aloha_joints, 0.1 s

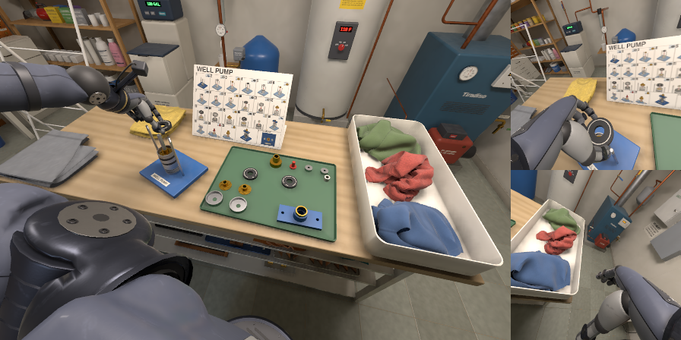R joints -21 123 22 116 89 -47 49, 516 -325 274, 0 0 -100, 100 0 0, 96, tips 15 -12 123, 21 106 124, 4 106 125, -13 107 122, -28 104 102. L joints 46 126 -62 118 77 -35 80, 366 589 230, 31 -20 -93, -53 -85 1, 34, tips 15 -12 124, 15 -78 125, 6 -45 62, -10 -42 56, -22 -42 51. Torso joints 713. Base. Head 36 47. Camera 114 47 585, 55 40 -73, 59 -81 0
[0.795, 2.201, -1.088, 2.055, 1.345, -0.612, 1.393, 0.36, 0.015, -0.012, 0.124, 0.015, -0.078, 0.125, 0.006, -0.045, 0.062, -0.010, -0.042, 0.056, -0.022, -0.042, 0.051, -0.366, 2.147, 0.381, 2.025, 1.555, -0.815, 0.854, 1.00, 0.015, -0.012, 0.123, 0.021, 0.106, 0.124, 0.004, 0.106, 0.125, -0.013, 0.107, 0.122, -0.028, 0.104, 0.102, 0.713, 0.000, 0.000, 0.000, 0.627, 0.822]

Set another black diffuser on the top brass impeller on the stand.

[0.801, 2.216, -1.130, 2.035, 1.326, -0.596, 1.422, 0.20, 0.016, -0.028, 0.122, 0.017, -0.063, 0.123, 0.006, -0.045, 0.062, -0.010, -0.042, 0.056, -0.021, -0.041, 0.051, -0.366, 2.148, 0.381, 2.025, 1.555, -0.815, 0.855, 1.00, 0.015, -0.012, 0.123, 0.021, 0.106, 0.124, 0.004, 0.106, 0.125, -0.013, 0.107, 0.122, -0.028, 0.104, 0.102, 0.713, 0.000, 0.000, 0.000, 0.626, 0.822]
